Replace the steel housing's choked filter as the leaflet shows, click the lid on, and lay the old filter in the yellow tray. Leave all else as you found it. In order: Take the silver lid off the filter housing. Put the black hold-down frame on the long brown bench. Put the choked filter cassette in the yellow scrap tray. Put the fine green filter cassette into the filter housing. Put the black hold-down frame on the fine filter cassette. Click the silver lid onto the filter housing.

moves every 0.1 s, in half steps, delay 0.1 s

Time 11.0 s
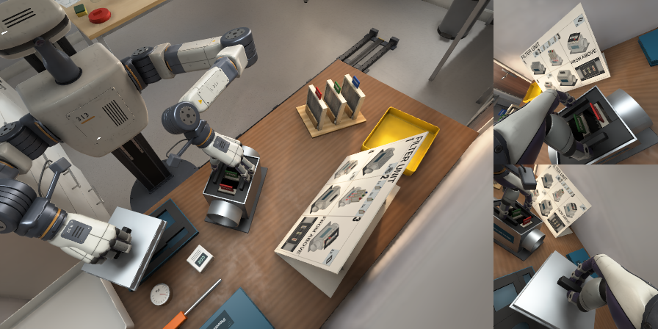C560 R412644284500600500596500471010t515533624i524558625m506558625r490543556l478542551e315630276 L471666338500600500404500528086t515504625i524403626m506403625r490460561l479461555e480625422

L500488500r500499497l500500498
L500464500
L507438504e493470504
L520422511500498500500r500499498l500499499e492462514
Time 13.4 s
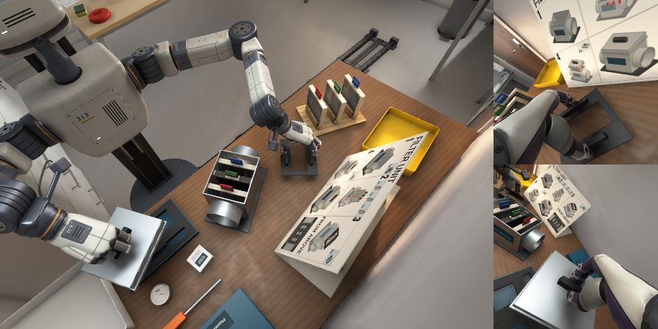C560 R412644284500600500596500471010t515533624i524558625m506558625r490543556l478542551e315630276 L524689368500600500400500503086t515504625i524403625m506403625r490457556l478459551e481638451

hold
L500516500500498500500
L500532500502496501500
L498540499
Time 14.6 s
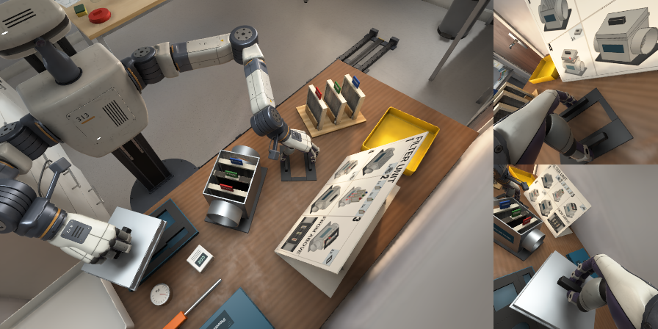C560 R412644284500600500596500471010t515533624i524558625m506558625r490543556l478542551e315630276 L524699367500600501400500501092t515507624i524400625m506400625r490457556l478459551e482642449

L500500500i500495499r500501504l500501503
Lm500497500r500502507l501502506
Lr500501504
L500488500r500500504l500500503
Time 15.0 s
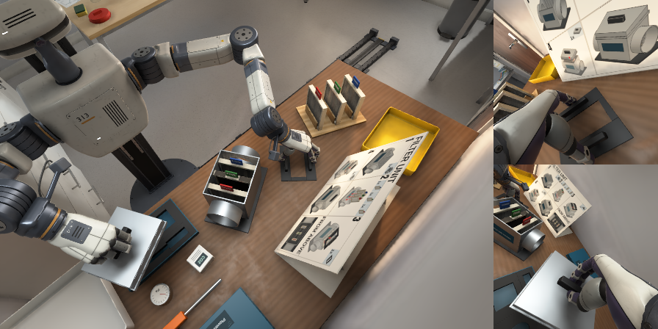C560 R412644284500600500596500471010t515533624i524558625m506558625r490543556l478542551e315630276 L524699367500600502400500501096t515512623i524395625m506393625r490459561l478460556e482642449

L500466500r500500502l500500502
L500434500r500500502l500500502
L499408502r500500502
L500392500r500500502e497464503
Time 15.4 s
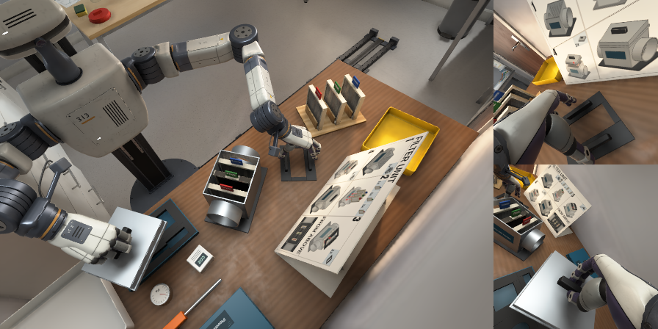C560 R412644284500600500596500471010t515533624i524558625m506558625r490543556l478542551e315630276 L524691367500600502400500501096t515513623i524395625m506393625r490459564l478461559e482640449

L500386500r500501501e497458497
L499384498e496456491
L494386498e495456486
L478396490500504500500
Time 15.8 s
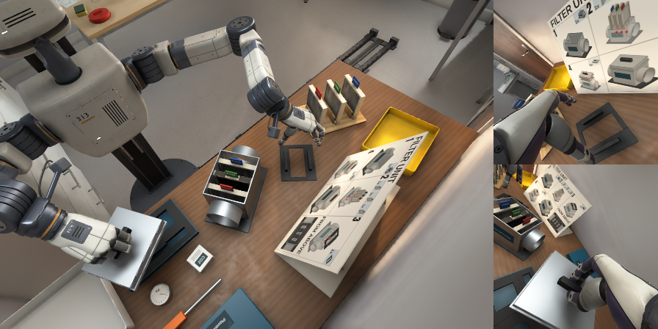C560 R412644284500600500596500471010t515533624i524558625m506558625r490543556l478542551e315630276 L523670367500600501400500501096t515513623i524395625m506393625r490460566l478461559e481633449

L452412477500508500500
L427440464500512500500
L410468458500514500500
L399490453500516500500
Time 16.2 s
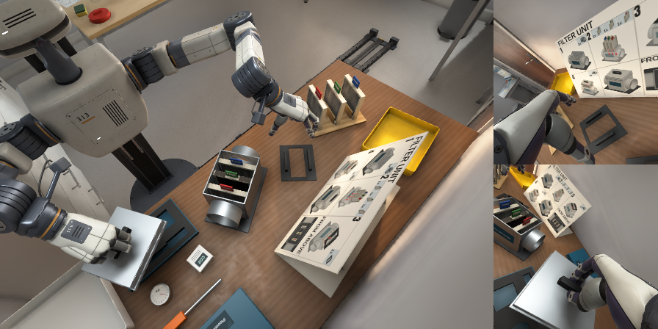C560 R412644284500600500596500471010t515533624i524558625m506558625r490543556l478542551e315630276 L514654363500600501400500507096t515513623i524395625m506393625r490460566l478461559e481627445

L399500453500516500500e499486471
L399502453499516502500e498484460
L399500453499514502500e497482458
L397498450498514501500e496486451
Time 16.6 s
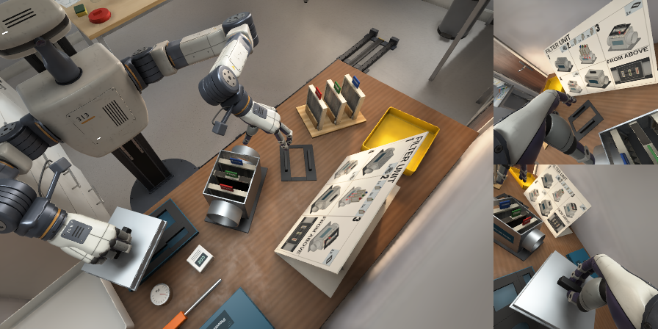C560 R412644284500600500596500471010t515533624i524558625m506558625r490543556l478542551e315630276 L494654354500600501401500517096t515513623i524395625m506393625r490460566l478461559e480624440

L399498451498516499500e495486447
L408500457499514502500e495488449
L428500467499512502500e494488459
L454500480
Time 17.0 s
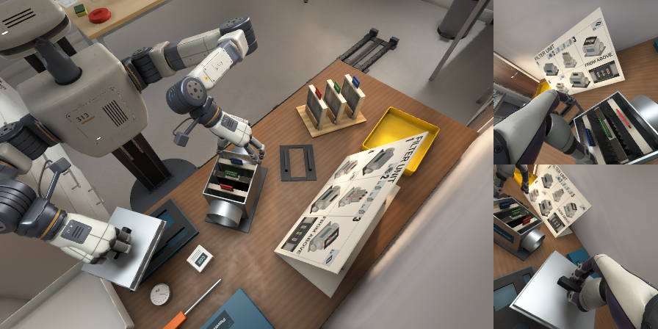C560 R412644284500600500596500471010t515533624i524558625m506558625r490543556l478542551e315630276 L476654345500600500403500526096t515513623i524395625m506393625r490460566l478461559e480621430

L478500490500504500500
hold
hold
hold
Lm500501500
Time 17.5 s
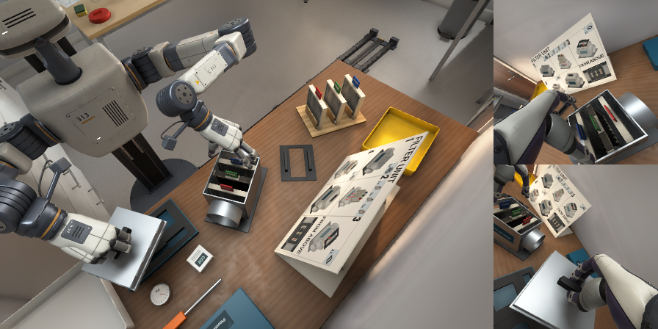C560 R412644284500600500596500471010t515533624i524558625m506558625r490543556l478542551e315630276 L472654343500600500404500528096t515513623i524395625m506393625r490460566l478461559e479620426

Li497499499m499515500
Li494499499m499547485
Li493499499m499556465
Li494497498m501543453
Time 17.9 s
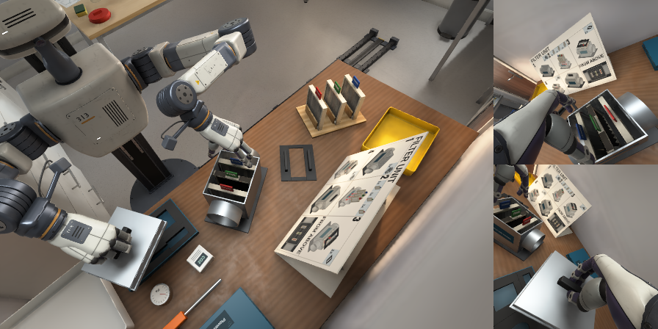C560 R412644284500600500596500471010t515533624i524558625m506558625r490543556l478542551e315630276 L472654343500600500404500528085t515513623i519398625m505427619r490460566l478461559e479620426

Lm501518464
Lm501505483
Li500496499m500501494
hold
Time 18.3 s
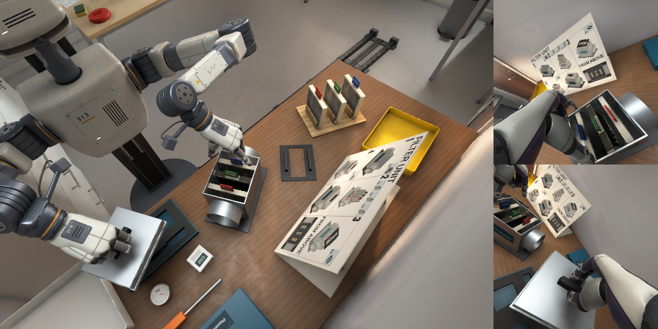C560 R412644284500600500596500471010t515533624i524558625m506558625r490543556l478542551e315630276 L472654343500600500404500528070t515513623i515398625m506456576r490460566l478461559e479620426

L500502500t500488502i500512501m500500499
L499506498i500511501
L499508496t500487501i500513499
L498510493t500491496i500510489
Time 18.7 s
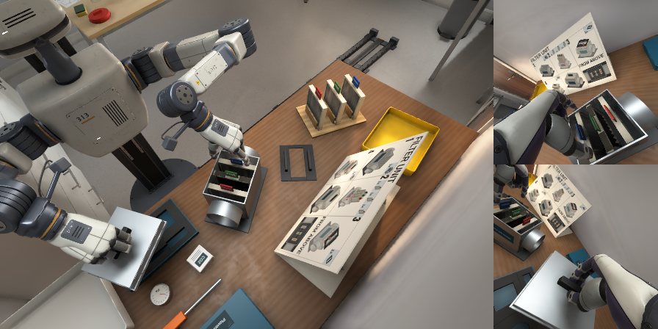C560 R412644284500600500596500471010t515533624i524558625m506558625r490543556l478542551e315630276 L472655343500600500404500528055t515502625i515407626m506456574r490460566l478461559e479620426

L500510494t500491491i501513483
L500510494t501489484i501509485
L500510494t500491486i500503493
L498510493t499497498i499501500m500500499
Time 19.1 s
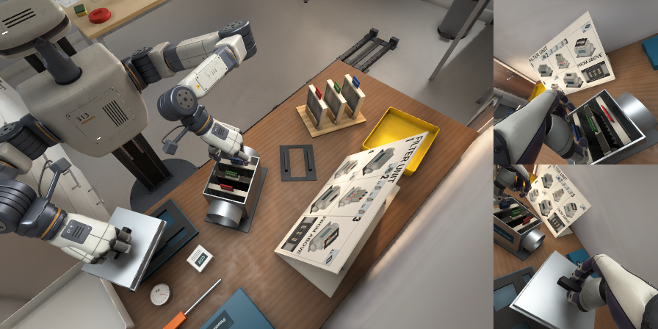C560 R412644284500600500596500471010t515533624i524558625m506558625r490543556l478542551e315630276 L472657341500600500404500528034t516488613i516422609m506456574r490460566l478461559e479621425

L497510495t499495500i500505498m500500497r500499498l501500498
L499510496t500500499i500501500m501500500r500500501l501500500
L499510496t500497497i500502499m500500499r500500499
L500510494t501501496i500497500m500500502r500500501
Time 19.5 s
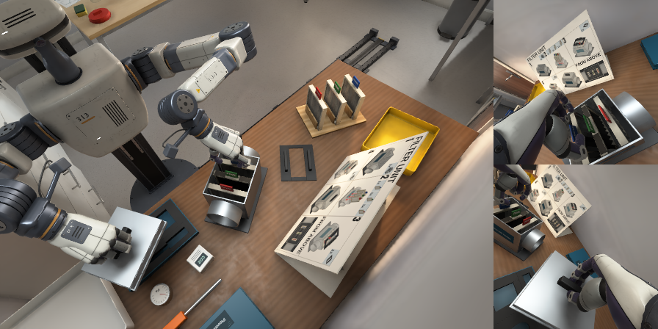C560 R412644284500600500596500471010t515533624i524558625m506558625r490543556l478542551e315630276 L471659340500600500404500528029t515484610i516424608m506456573r490460565l479461559e479622424

L498510493l500500501
L497510495
L499512498
L499512498
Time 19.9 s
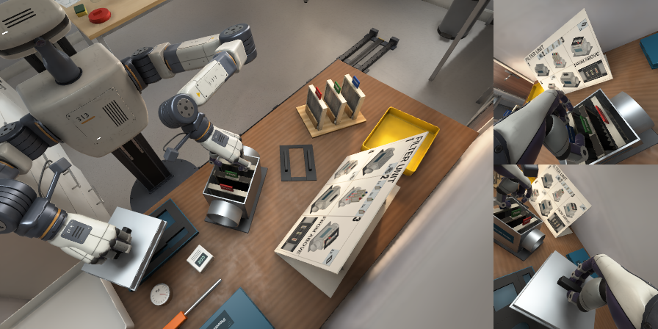C560 R412644284500600500596500471010t515533624i524558625m506558625r490543556l478542551e315630276 L471660339500600500404500528031t516485607i516422608m506456574r490460566l479461560e479623423

L499518496
L499526496
L499538496
L498544499
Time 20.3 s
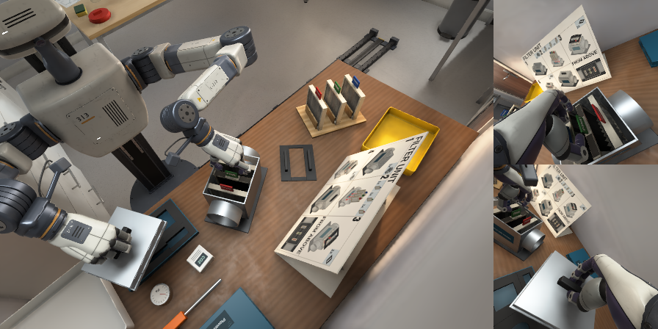C560 R412644284500600500596500471010t515533624i524558625m506558625r490543556l478542551e315630276 L471665338500600500404500528031t516485607i516422608m506456574r490460566l479461560e479624422

L500538500t500495499i500505500
L500522500
Li500505500
Lt501496500i501505500
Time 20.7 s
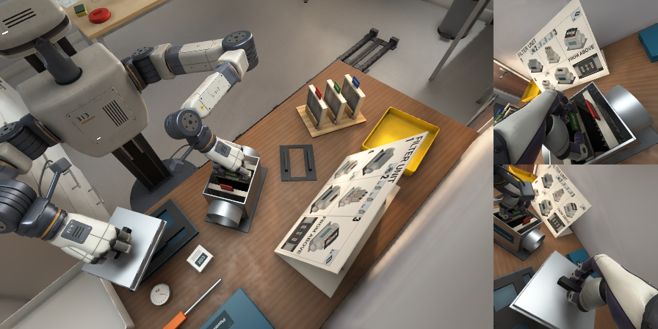C560 R412644284500600500596500471010t515533624i524558625m506558625r490543556l478542551e315630276 L471671338500600500404500528025t516481606i516426608m506456574r490460566l479461560e480628422

Li501505500
Li501505500
Lt499501500i500502499
Lt499498499i500503498m500500497r500500498l500500498
Lt500496499i501504498r500500497
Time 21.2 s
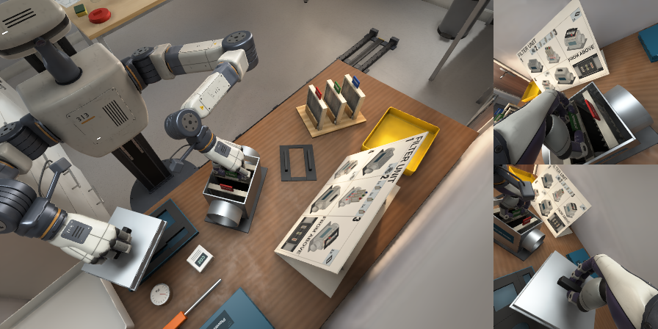C560 R412644284500600500596500471010t515533624i524558625m506558625r490543556l478542551e315630276 L471671338500600500404500528022t517480607i517430608m506456574r490460566l479461560e480628422

Li501504498m500500497l501500497
Lt501494498i501506498m500500497r500500497
L499496502m500500497r500500497l501499498
L499478502m500500497l500500498e497484503
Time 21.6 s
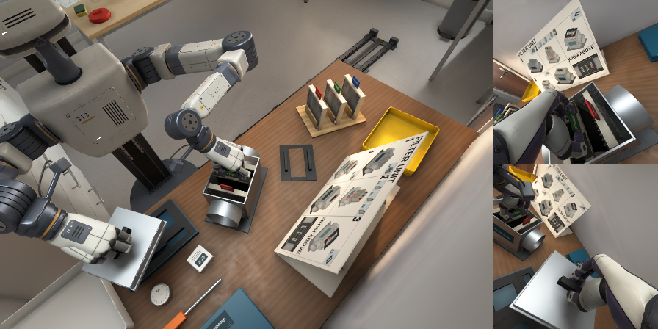C560 R412644284500600500596500471010t515533624i524558625m506558625r490543556l478542551e315630276 L471671338500600500404500528020t517479606i517430607m506456571r490460563l479461557e480628422

L500452500m500500497r500500497l500500498e495474503
L500424500e492464500
L500406500i501507498m500500497r500499497l500499498e488458497
L500398500e483440502
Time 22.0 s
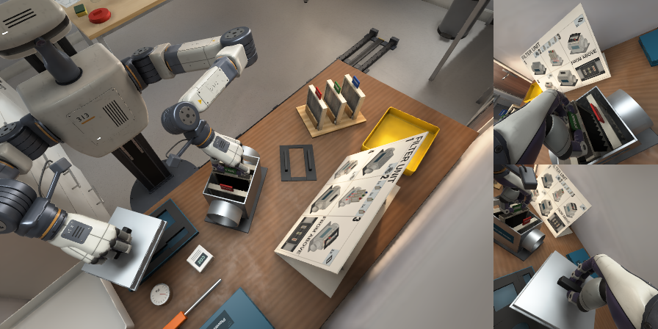C560 R412644284500600500596500471010t515533624i524558625m506558625r490543556l478542551e315630276 L471663338500600500404500528020t517478606i517430608m506456567r490460560l479460554e479624422

L500398500m500500497r500499498l500499498e478432505
L498396499e471424507
L498400501m500499498r499499498l500499498e469428506
L498414501e474444504
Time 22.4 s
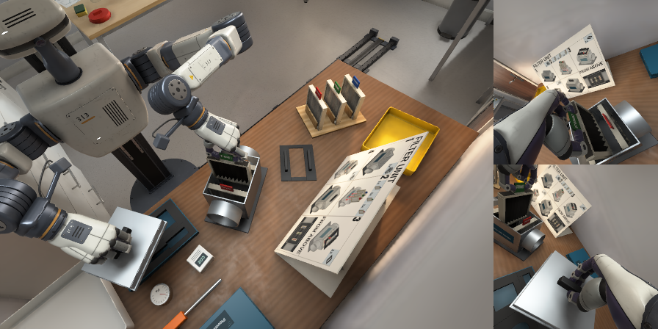C560 R412644284500600500596500471010t515533624i524558625m506558625r490543556l478542551e315630276 L471644338500600500404500528020t517478606i517430608m506456564r490459557l478459552e475612422

L499436502e479456503
L500466500e487474503
L502486501
hold
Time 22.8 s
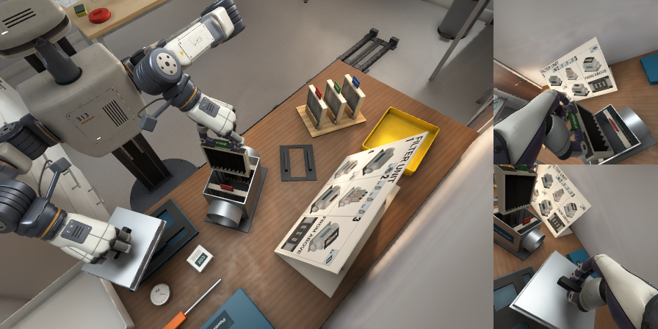C560 R412644284500600500596500471010t515533624i524558625m506558625r490543556l478542551e315630276 L471631338500600500404500528020t517478606i517430608m506455563r490458556l478458551e471603423

hold
B500502500
B500508498
B500517496
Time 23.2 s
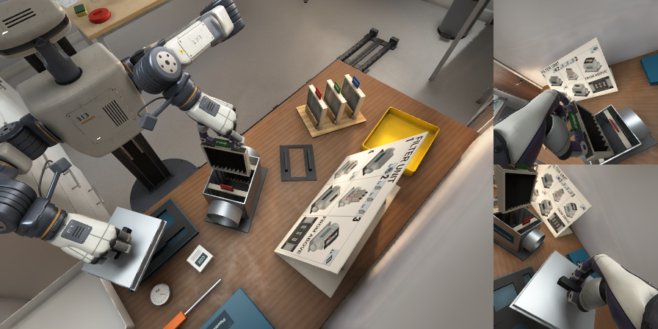C560 R412644284500600500596500471010t515533624i524558625m506558625r490543556l478542551e315630276 L471631338500600500404500528020t517478606i517430608m506455563r490458556l478458551e471602423

B500527494
B500536492
B499544490
B499551489
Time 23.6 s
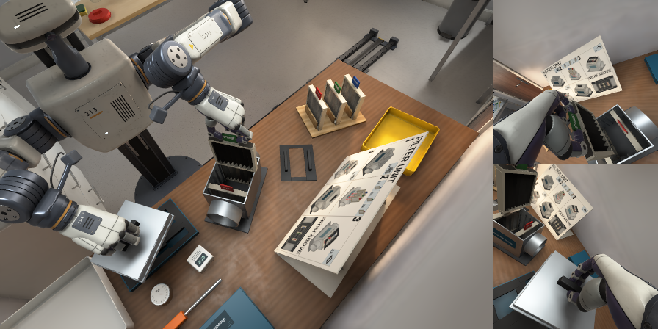C560 R417644289500600500595500470010t515533624i524558625m506558625r490543556l478542551e320630283 L477631343500600500405500530020t517478606i517430608m506455563r490458556l478458551e478602428

B499557487
B498563486
B497568485
B496571484
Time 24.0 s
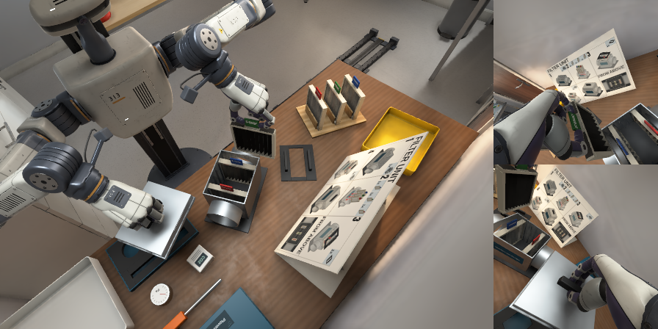C560 R429644303500600500594500466010t515533624i524558625m506558625r490543556l478542551e332630300 L491631354500600500406500533020t517478606i517430608m506455563r490458556l478458551e495602439

B495572484
B494574483
B494573483
L500500500 B493572484
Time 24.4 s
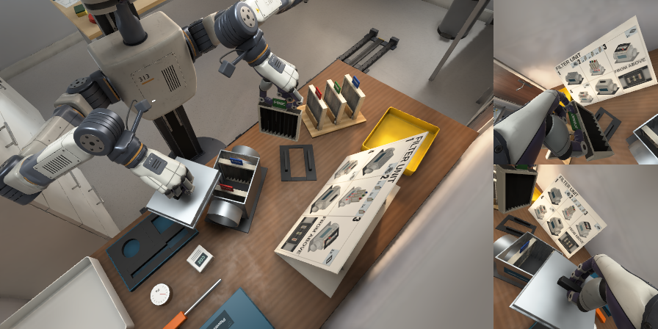C560 R445644321500600500593500462010t515533624i524558625m506558625r490543556l478542551e348630322 L509631369500600500407500538020t517478606i517430608m506455563r490458556l478458551e517602453

B492569485
R499498502i499496499m500494497 B492564486
B492560486
B492554487
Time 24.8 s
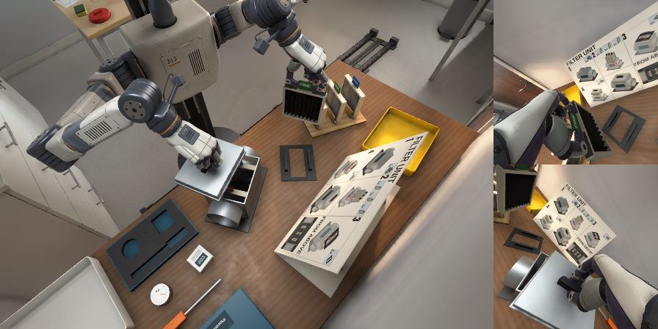C560 R461644338500600500591500458010t515533624i524558625m506558625r490543556l478542551e363630344 L527631384500600500409500542020t517478606i517430608m506455563r490458556l478458551e538602467

B493547489
B494539491
B494530493
B496522495
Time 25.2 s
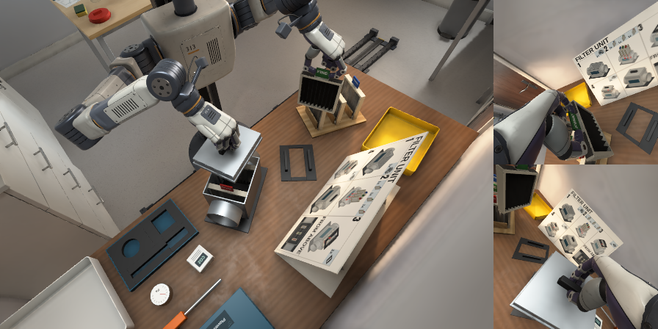C560 R471644350500600500589500455010t516533624i523558626m506558625r490543556l478542551e374630359 L539631394500600500410500545020t517478606i517430608m506455563r490458556l478458551e553602477

B498513497
hold
hold
hold
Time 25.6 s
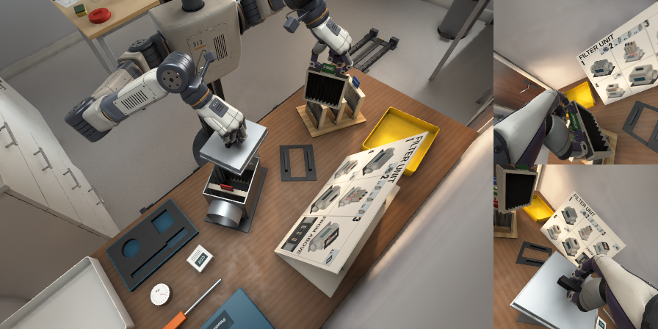C560 R475644354500600500589500454010t516533624i523558626m506558625r490543556l478542551e377630364 L543631397500600500411500546020t517478606i517430608m506455563r490458556l478458551e558602480

Lt499495498r500499500
hold
hold
hold
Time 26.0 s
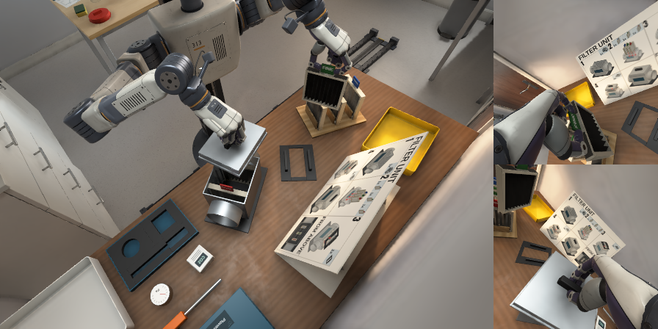C560 R474644354500600500589500454010t516533624i523558626m506558625r490543556l478542551e377630364 L542631396500600500411500545020t517478606i517430608m506455563r490458556l478458551e557602480

hold
L515508481498504501500
L537518462498510501500
L566532445495514503500
